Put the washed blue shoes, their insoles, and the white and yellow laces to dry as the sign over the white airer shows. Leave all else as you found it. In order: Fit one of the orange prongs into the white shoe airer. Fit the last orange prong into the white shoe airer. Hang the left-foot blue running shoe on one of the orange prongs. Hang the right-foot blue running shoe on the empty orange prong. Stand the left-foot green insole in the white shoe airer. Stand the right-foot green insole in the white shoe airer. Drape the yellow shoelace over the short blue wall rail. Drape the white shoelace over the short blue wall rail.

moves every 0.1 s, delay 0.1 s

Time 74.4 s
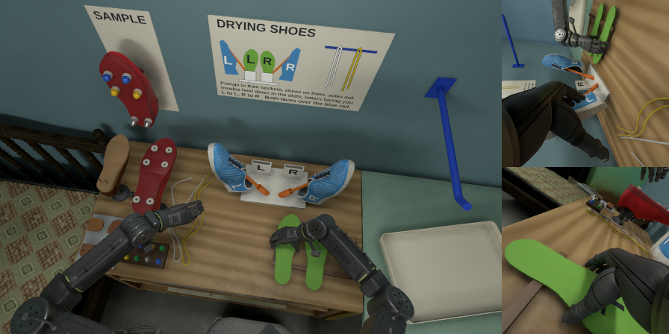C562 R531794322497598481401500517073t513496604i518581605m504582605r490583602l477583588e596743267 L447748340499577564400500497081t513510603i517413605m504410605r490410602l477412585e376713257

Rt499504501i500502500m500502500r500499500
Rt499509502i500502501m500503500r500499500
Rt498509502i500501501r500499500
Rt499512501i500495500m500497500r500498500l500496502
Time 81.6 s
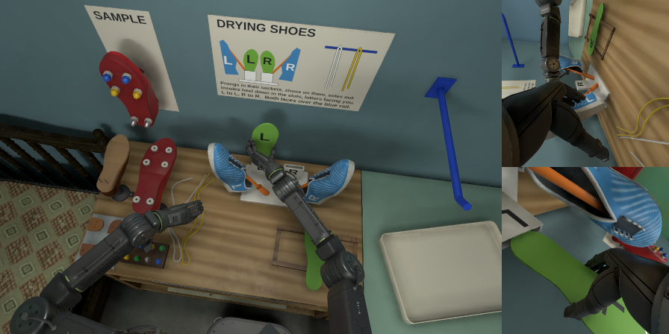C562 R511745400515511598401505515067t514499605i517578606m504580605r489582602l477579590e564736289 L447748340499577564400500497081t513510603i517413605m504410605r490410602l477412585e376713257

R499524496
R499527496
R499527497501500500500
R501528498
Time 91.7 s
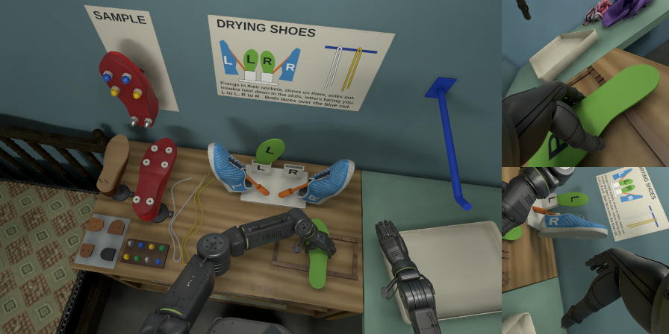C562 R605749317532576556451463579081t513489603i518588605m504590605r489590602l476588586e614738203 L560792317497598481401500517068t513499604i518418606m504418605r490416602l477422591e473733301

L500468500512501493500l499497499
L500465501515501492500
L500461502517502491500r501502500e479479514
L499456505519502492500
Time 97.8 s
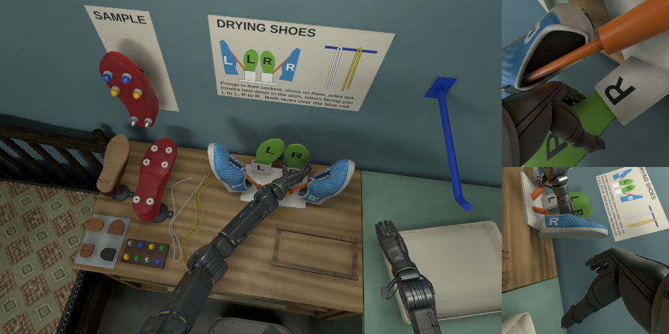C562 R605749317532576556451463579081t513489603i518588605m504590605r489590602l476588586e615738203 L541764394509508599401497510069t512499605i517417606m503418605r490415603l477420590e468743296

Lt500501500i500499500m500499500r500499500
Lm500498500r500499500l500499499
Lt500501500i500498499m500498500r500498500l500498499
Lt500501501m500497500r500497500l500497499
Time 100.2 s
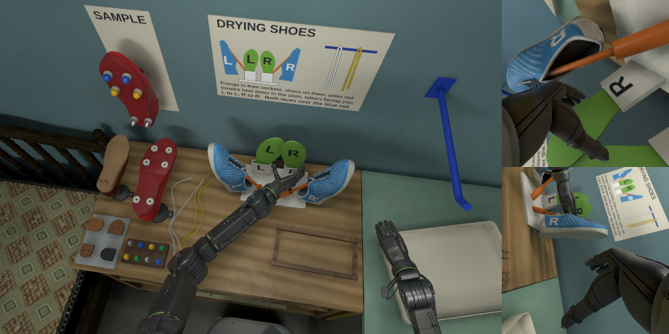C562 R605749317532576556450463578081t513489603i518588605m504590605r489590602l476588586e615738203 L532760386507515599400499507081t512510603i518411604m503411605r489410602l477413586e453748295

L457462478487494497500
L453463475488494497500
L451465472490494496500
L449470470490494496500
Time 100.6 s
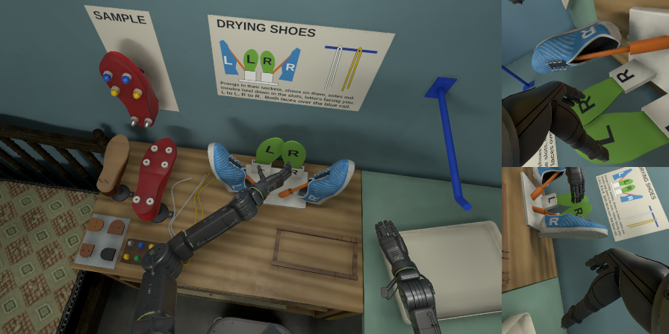C562 R605749317532576556450463578081t513489603i518588605m504590605r489590602l476588586e615738203 L515747377500531595400504499081t512510603i518411604m503410605r489410602l477413586e430744296

L447475469491495497500
L446481468491495497500
L444486467491495498500
L444491467490495498500
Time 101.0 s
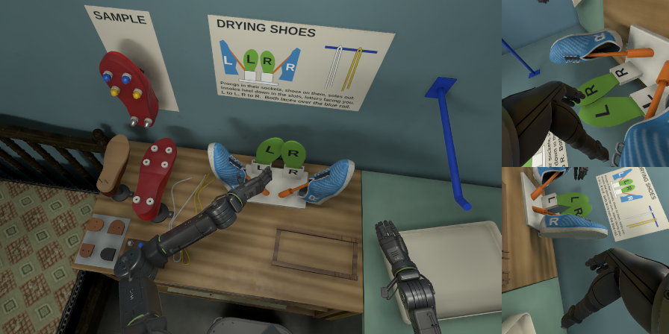C562 R605749317532576556450463578081t513489603i518588605m504590605r489590602l476588586e615738203 L497740366496541591401507493081t512510603i518411604m503410605r489410602l477413586e413740290

L443495467490495499500
L443497469490495499500
L442499471490495499500
L441500473489495499500
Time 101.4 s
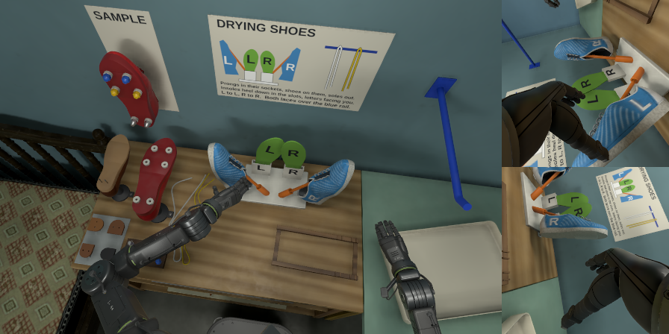C562 R605749317532576556450463578081t513489603i518588605m504590605r489590602l476588586e615738203 L478739355492551586401507487081t512510603i518411604m503410605r489410602l477413586e395733280

L439501475488495499500
L438501478488495500500
L437500480488494500500
L437498483488494500500
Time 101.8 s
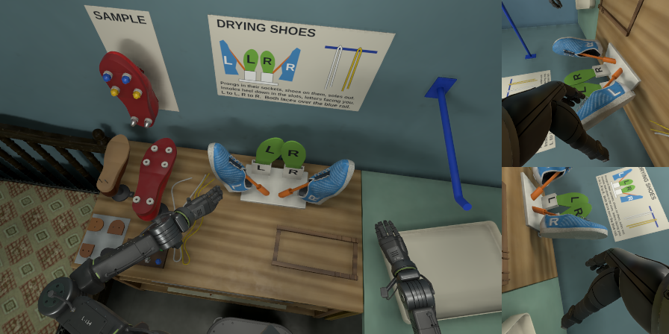C562 R605748317532576556450463578081t513489603i518588605m504590605r489590602l476588586e615738203 L457740347488562577402505480081t512510603i518411604m503410605r489410602l477413586e380716266

L437496484488494500500
L437494486488494500500
L438493486489494500500
L440492485491495500500
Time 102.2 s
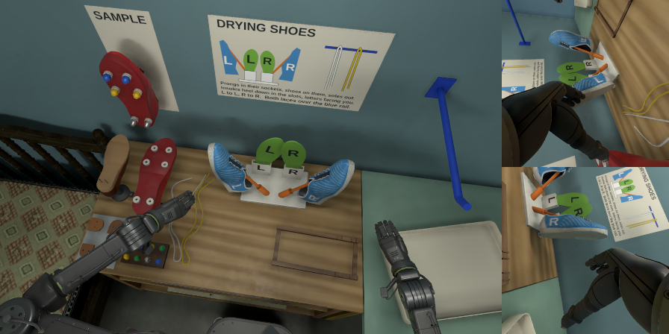C562 R605748317532576556450463579081t513489603i518588605m504590605r489590602l476588586e615738203 L436740341483573567404502473081t512510603i518411604m503410605r489410602l477413586e373693252

L445491484493496501500e504445468
L456491487e505461474
L469493490498498500500
L483495494
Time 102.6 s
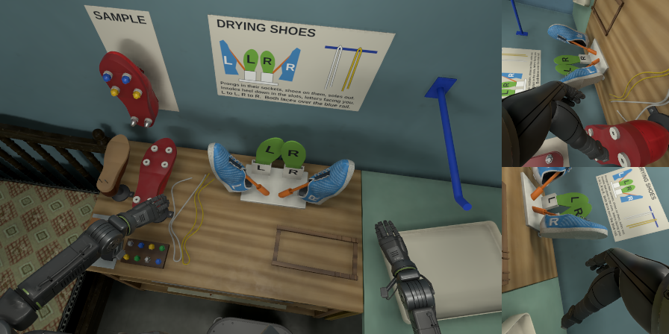C562 R605748317532576556450463579081t513489603i518588605m504590605r489590602l476588586e615738203 L420737337481576562405500470081t512510603i518411604m503410605r489410602l477413586e374677242

hold
hold
hold
L500500499
hold
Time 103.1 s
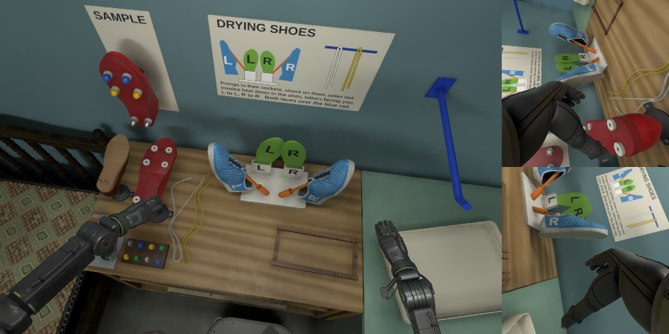C562 R605748317532576556450463579081t513489603i518588605m504590605r489590602l476588586e615738203 L418737336480577561405500470081t512510603i518411604m503410605r489410602l477413586e374676241

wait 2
L500499499
R500497499e499498501 L500496499e500496500
R500490499e499491501 L500489499e500489500
R500481499e500482501 L500480499e500481500
R500472499e501475501 L500472499e500476499
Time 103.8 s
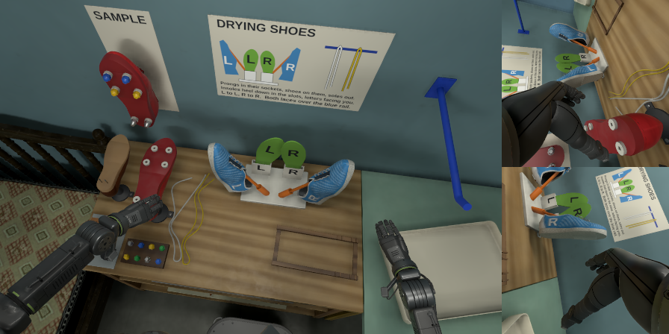C562 R605746317532576556450463579081t513489603i518588605m504590605r489590602l476588586e615735203 L418734336480577561405500470081t512510603i518411604m503410605r489410602l477413586e374674241

R500467499e502472502 L500468499e500473498
R500469499e501473501 L500470499e500473499
R500472499e501473501 L500472499e500474499
R500474499e500475500 L500474499e500475500
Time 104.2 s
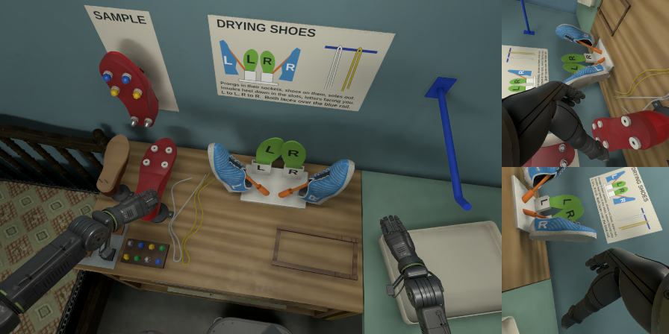C562 R605735317532576556451463579081t513489603i518588605m504590605r489590602l476588586e615726203 L418723336480577561405500470081t512510603i518411604m503410605r489410602l477413586e374664240

R500475499e500475500 L500475499e500475500
R500480499e498477499 L500480499e500476502
Re498484499 L500488499e500483502
hold
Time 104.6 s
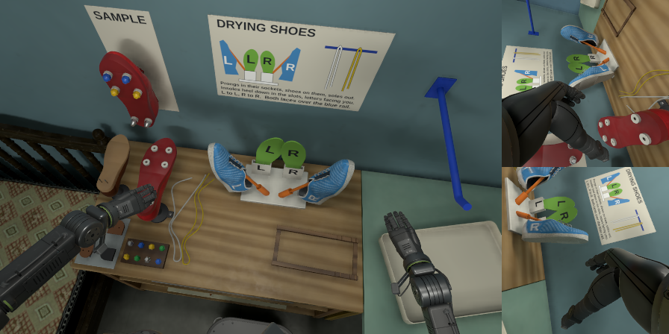C562 R605728317532576556450463579081t513489603i518588605m504590605r489590602l476588586e615718203 L418716336480577561405500470081t512510603i518411604m503410605r489410602l477413586e374656241

R500499499
hold
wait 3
B500503501
B499514502
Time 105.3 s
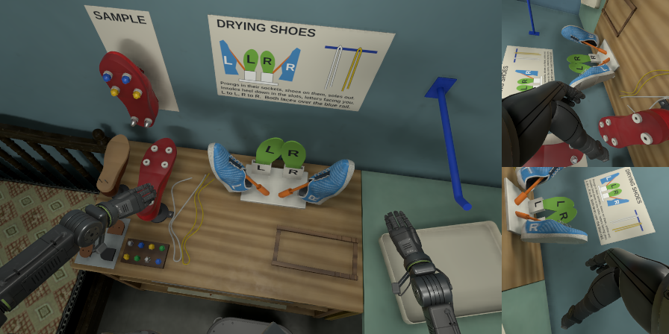C562 R605728317532576556450463579081t513489603i518588605m504590605r489590602l476588586e614718203 L418716336480577561405500470081t512510603i518411604m503410605r489410602l477413586e374656241

B497528504
B496541506
B495551507
B495556508
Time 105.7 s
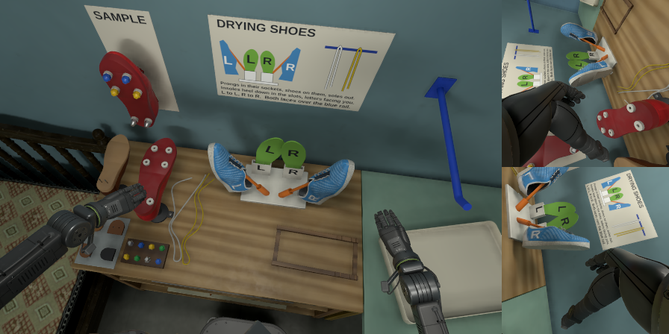C562 R591728319531576557450463578081t513489603i518588605m504590605r489590602l476588586e599718206 L404716336479577561405500468081t512510603i518411604m503410605r489410602l477413586e358656239

B495555508
B496550508
L504498498 B496541506
B497528504
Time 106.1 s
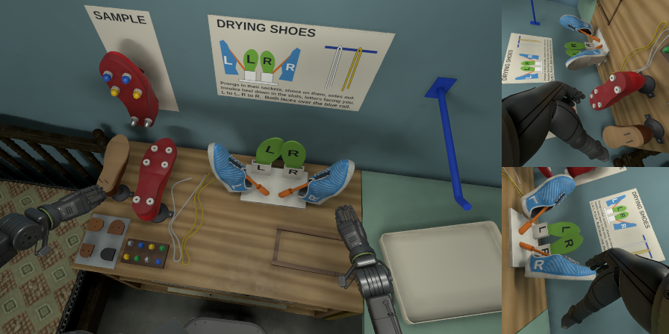C562 R565728322530576557447463577081t513489603i518588605m504590605r489590602l476588586e577718209 L377717334479577560406500466081t512510603i518411604m503410605r489410602l477413586e336656237

B499513502
hold
hold
hold
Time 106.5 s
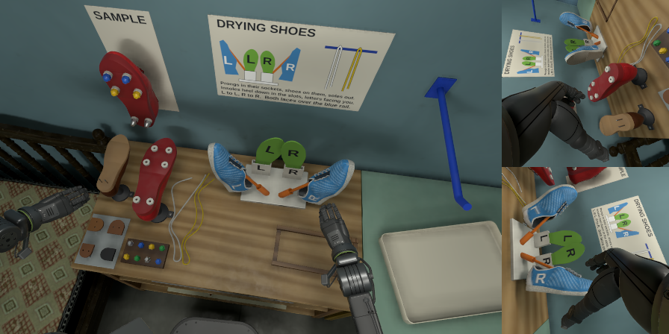C562 R560728323530576558447463576081t513489603i518588605m504590605r489590602l476588586e574718209 L372716334478577560406500466081t512510603i518411604m503410605r489410602l477413586e333656237

hold
hold
hold
hold
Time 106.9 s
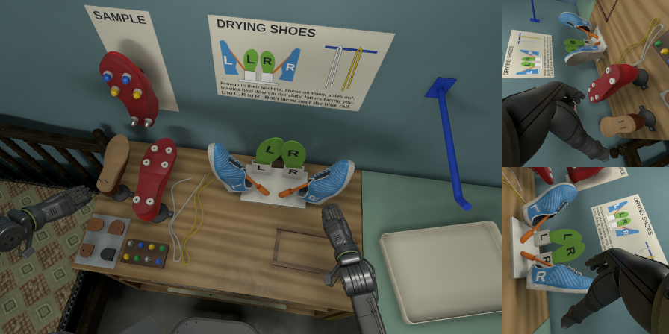C562 R560728323530576558447463576081t513489603i518588605m504590605r489590602l476588586e574718209 L372716334478577560406500466081t512510603i518411604m503410605r489410602l477413586e333656237

hold
hold
hold
hold
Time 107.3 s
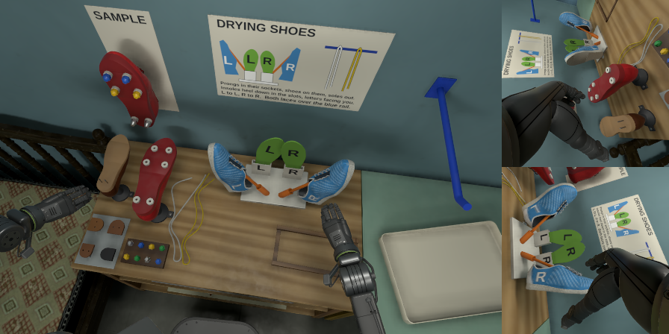C562 R560728323530576558447463576081t513489603i518588605m504590605r489590602l476588586e574718209 L372716334478577560406500466081t512510603i518411604m503410605r489410602l477413586e333656237

Ri499501500m500490501r500494501l500499501
Ri497501499m500463490r501470498l502485506
Ri496501499m501450470r502447478l505459501
Rm501462462r502453460l506447479
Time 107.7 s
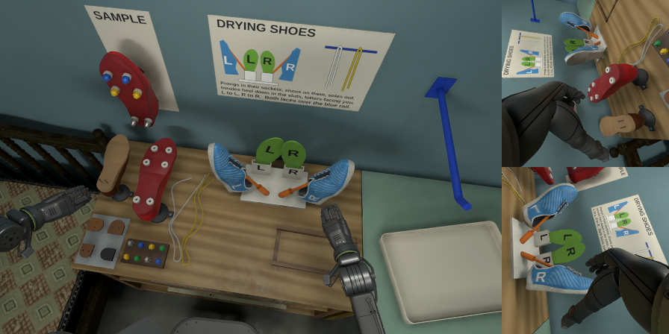C562 R560728323530576558447463576075t513489603i516589604m503565602r490571602l477579590e574718209 L372716334478577560406500466081t512510603i518411604m503410605r489410602l477413586e333656237

Ri498500500m501483470r502475458l504462462
Rr501495474l502485464
Rm501498494l500500483
Rm501499496r500500496l501500496
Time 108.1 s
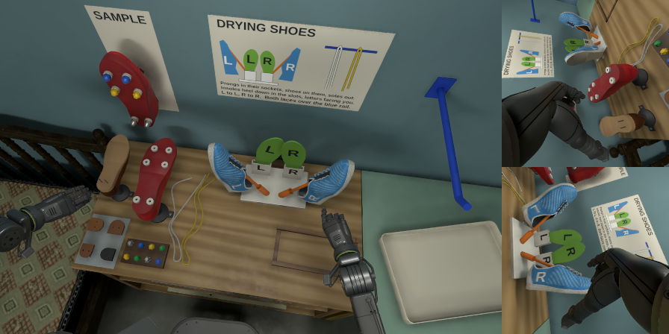C562 R560728323530576558447463576061t513489603i513589604m505537566r491534559l482532557e574718209 L372716334478577560406500466081t512510603i518411604m503410605r489410602l477413586e333656237

Rl501500498
Rr500500499
hold
Rl500500499
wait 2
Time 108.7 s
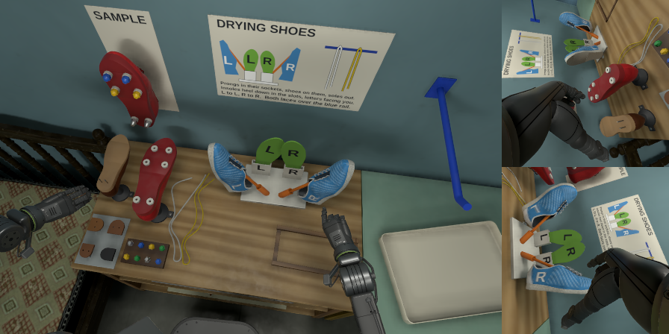C562 R560728323530576558447463576061t513489603i513589604m506536563r492534555l482533550e574718209 L372716334478577560406500466081t512510603i518411604m503410605r489410602l477413586e333656237

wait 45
R493503498499500501500t500502500i500494501
R485508498497500502500t500507501i500489497
R471516497494499504500t500510499i500485490
R460522496492499506500t500512494i500487487
R451527496490499507500t500514487i500490490
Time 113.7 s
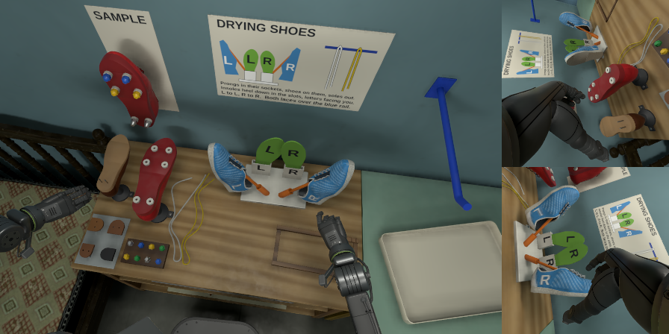C562 R554732322527580554448465578044t513498604i513574598m506536563r492534555l482533550e572721211 L372716334478577560406500466081t512510603i518411604m503410605r489410602l477413586e333656237

R446529495489499507500t500510488i501490496
R445530495489500507500t500510492i501490499
R445530495489500507500t500509497i501488500
R445531496489500507500t501511499i500495500
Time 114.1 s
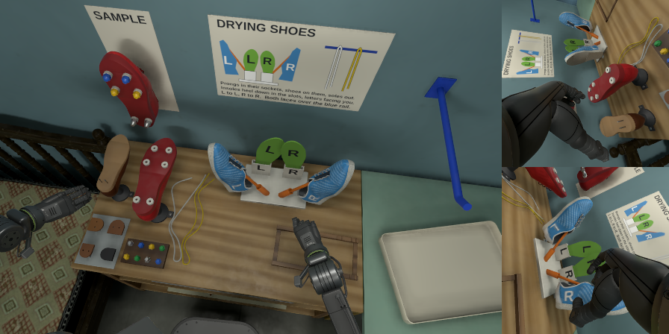C562 R538741321521587545450470581026t513510591i514563592m506536563r492534555l482533550e568728216 L372716334478577560406500466081t512510603i518411604m503410605r489410602l477413586e333656237

R445530496489499507500t501511500i500495500
R445530495490499507500i500497500e464529516
R446530495490499508500t501505500e461528513
R446530495490499508500t500496499i501496499m500500499e460525512
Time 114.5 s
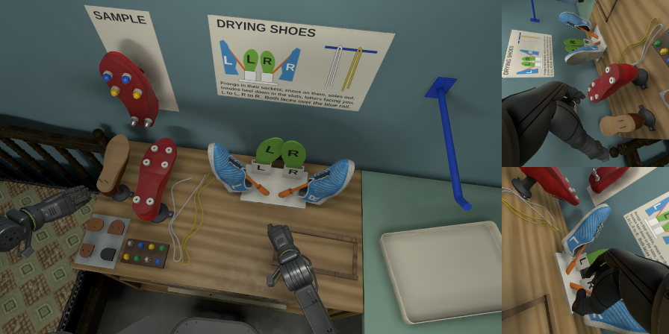C562 R516753319513594532452478585009t514524591i514555592m506536563r492534555l482533550e553741223 L372716334478577560406500466081t512510603i518411604m503410605r489410602l477413586e333656237

R446530495490499508500t500497500i500499500m499500500
R446531495490499507500t500501500
R446531496490499507500
R445531496490499508500t500500499i500499499
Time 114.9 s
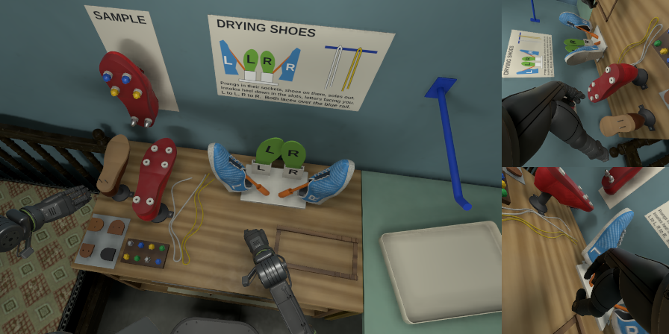C562 R497764318505598520453484587009t514523591i515553592m505536562r492534555l482533550e540748227 L372716334478577560406500466081t512510603i518411604m503410605r489410602l477413586e333656237

R445531495490498508500t500502498i500497498m500500499r500500499l500500499
R445531495490498509500t500502500i500501500m500501500r500500501l500500499
R445531495490497509500r500500501l500501500
R447530495489497510500t500501501i500502501m500500501r500500501l500500501e479503517
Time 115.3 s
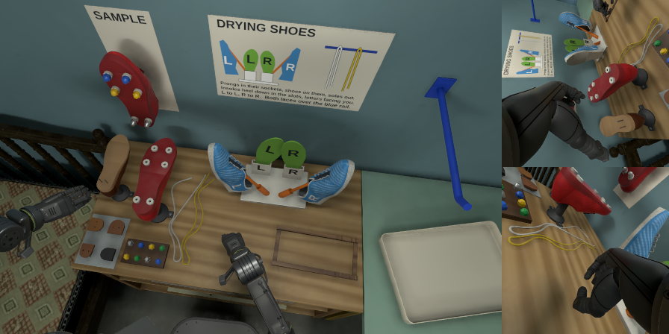C562 R478776316495600508453490588007t514525590i515553591m505536562r492534555l482533550e527752230 L372716334478577560406500466081t512510603i518411604m503410605r489410602l477413586e333656237

R449529495489497510500e491500525
R453528495488497510500e496498527
R458527494489497510500e497497527
R467522495491497508500e500496524
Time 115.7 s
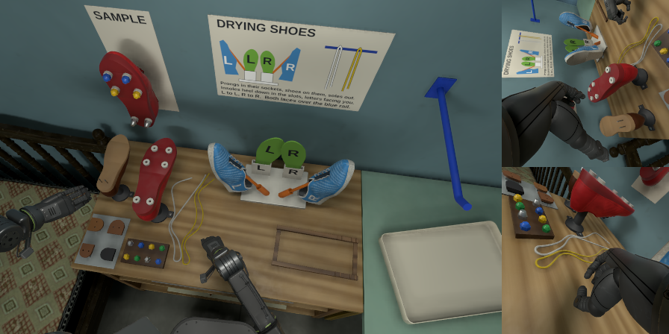C562 R459786314484599494450497587007t514526591i515554592m505536563r492534556l482533551e524752239 L372716334478577560406500466081t512510603i518411604m503410605r489410602l477413586e333656237

R478516495494498506500e504495520
R489508497e504497513
hold
R500500499
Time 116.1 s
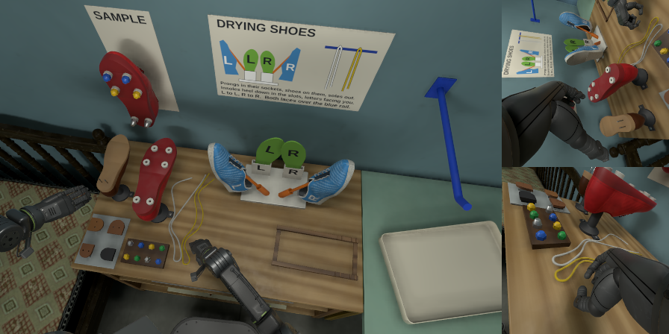C562 R451791313478597487449500586007t514526591i515554592m505536563r492534556l482533551e525751244 L372716334478577560406500466081t512510603i518411604m503410605r489410602l477413586e333656237

hold
hold
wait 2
R502500499
R503500499
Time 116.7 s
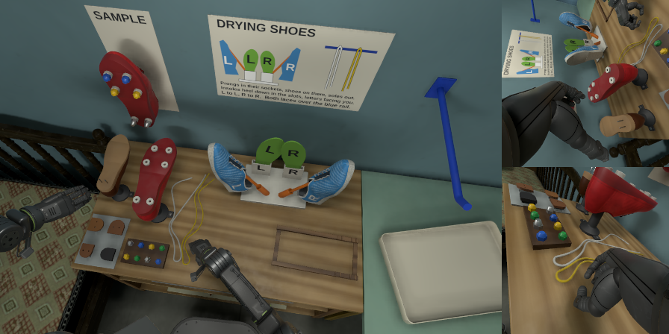C562 R451791313478597487449500586007t514526591i515554592m505536563r492534556l482533551e525751244 L372716334478577560406500466081t512510603i518411604m503410605r489410602l477413586e333656237

hold
hold
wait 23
R497501497
R493503495
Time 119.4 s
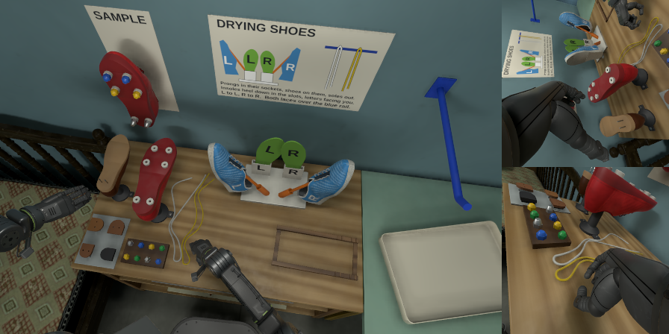C562 R452791313478597487449500586007t514526591i515554592m505536563r492534556l482533551e525751244 L372716334478577560406500466081t512510603i518411604m503410605r489410602l477413586e333656237

R487506492
R483509490
R483512489
R485513490
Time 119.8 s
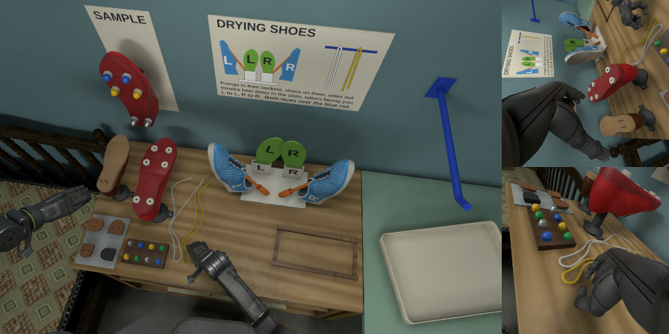C562 R447794310478597487449500586007t514526591i515554592m505536563r492534556l482533551e521752242 L372716334478577560406500466081t512510603i518411604m503410605r489410602l477413586e333656237

R490513493
R494513496500500500500
R498511497
R499509498
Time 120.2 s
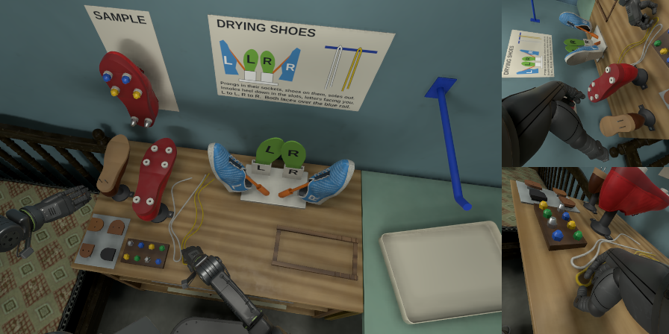C562 R444799308478597487449500586007t514526591i515554592m505536563r492534556l482533551e518752241 L372716334478577560406500466081t512510603i518411604m503410605r489410602l477413586e333656237

hold
hold
hold
Rt500499501
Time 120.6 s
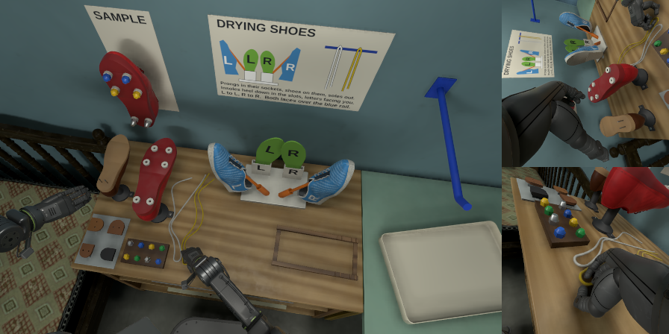C562 R443800308478597487449500586006t514526590i515554591m505536563r492534556l482533551e518752241 L372716334478577560406500466081t512510603i518411604m503410605r489410602l477413586e333656237

Ri499499501
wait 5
Rt501500502
hold
Rt501502501i500497500
Rt500504500i500495500
Ri501495500
Ri501495500
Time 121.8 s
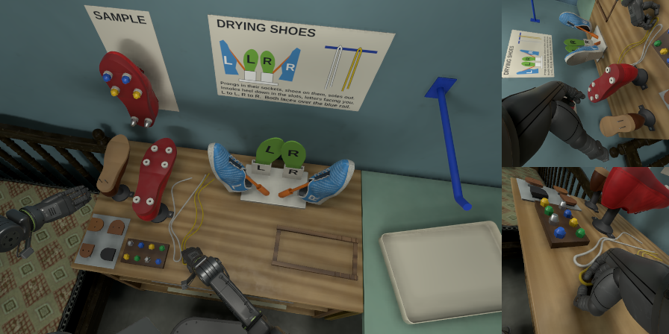C562 R443800308478597487449500586002t515528590i515549591m505536562r492534556l482533551e518752241 L372716334478577560406500466081t512510603i518411604m503410605r489410602l477413586e333656237

Ri501495500
Rt499502501
Rt500502501i500496500
Rt500503501i500496500
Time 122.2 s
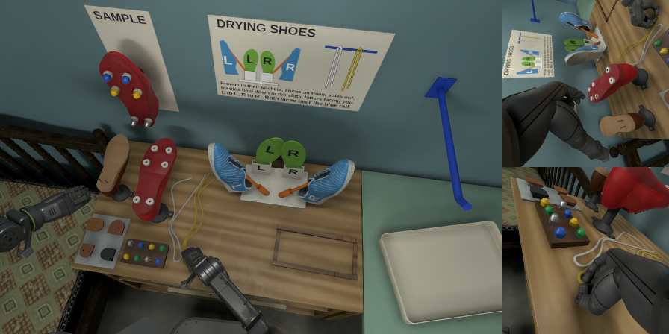C562 R443800308478597487449500586000t515530590i516544592m505536562r492534556l482533551e518752241 L372716334478577560406500466081t512510603i518411604m503410605r489410602l477413586e333656237

Rt500504500i500496499
Ri501496499
Rt500502500i501497499
Rt500503499i501497498m500500499r500500499l500500499
Rt500506497i501494496m500500498r500500497l501500498
Rt500509496i501491495m500500497
Rl501500498
Rm500500497r500500498l501500498
Ri501492495r500500498
Rm501500497r500500498l500500498
R501502499r500500498l500500498
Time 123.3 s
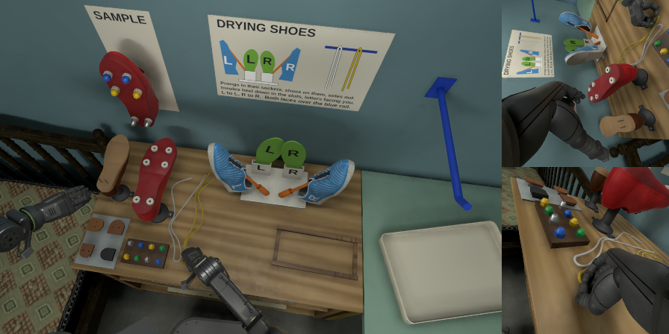C562 R443800308478597487449500586000t515531590i516543592m505536557r492534551l483533546e518752241 L372716334478577560406500466081t512510603i518411604m503410605r489410602l477413586e333656237

R501501499m500500497r500500498
R501500499r500500498l500500498
R501496499m500500498r500500498
R501490499m500501498l500501498
R501478499r500501498
